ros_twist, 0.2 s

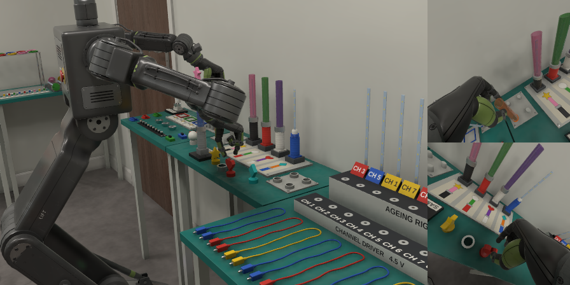R 398 -120 831, 0 -1 -100, 100 5 0, 12, tips 15 28 124, 15 66 125, 6 43 74, -10 40 66, -21 39 60. L 515 268 942, 1 -21 -98, -100 -5 0, 10, tips 15 -29 124, 15 -63 125, 6 -45 62, -10 -42 56, -22 -42 51. Base. Camera -184 -1518 1352, 34 89 -31, 93 -37 -6

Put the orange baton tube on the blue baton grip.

right_twist: {linear: {x: -0.001, y: 0.002, z: 0.001}, angular: {x: 0.00, y: 0.00, z: 0.00}}
right_gripper: {position: 0.012}
right_thumb: {thumb_x: 0.000, thumb_y: 0.000, thumb_z: 0.000}
right_index: {index_x: 0.000, index_y: 0.000, index_z: 0.000}
right_middle: {middle_x: 0.000, middle_y: 0.000, middle_z: 0.000}
right_ring: {ring_x: 0.000, ring_y: 0.000, ring_z: 0.000}
right_little: {little_x: 0.000, little_y: 0.000, little_z: 0.000}
left_twist: {linear: {x: 0.012, y: -0.145, z: 0.157}, angular: {x: 0.00, y: 0.00, z: 0.00}}
left_gripper: {position: 0.000}
left_thumb: {thumb_x: 0.000, thumb_y: 0.000, thumb_z: 0.000}
left_index: {index_x: 0.000, index_y: 0.000, index_z: 0.000}
left_middle: {middle_x: 0.000, middle_y: 0.000, middle_z: 0.000}
left_ring: {ring_x: 0.000, ring_y: 0.000, ring_z: 0.000}
left_little: {little_x: 0.000, little_y: 0.000, little_z: 0.000}
cmd_vel: {linear: {x: 0.000, y: 0.000}, angular: {z: 0.00}}
